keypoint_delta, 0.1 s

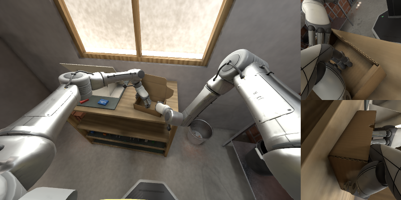R 103 581 501, 39 59 70, -87 0 49, 6, tips 18 44 134, 25 65 135, 7 67 135, -11 68 131. L -71 586 553, -13 99 11, -78 -17 60, 95, tips 10 5 133, 25 -104 136, 5 -109 134, -11 -102 132. Base. Head 3 45. Camera 1393, 0 71 71, 100 0 0

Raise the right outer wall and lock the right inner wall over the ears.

R499502500497497505507498499t500512495i499496499m500497499r500498499 L502506498500498500490501504t500497501i500501500m501500501r500500500 B500500500
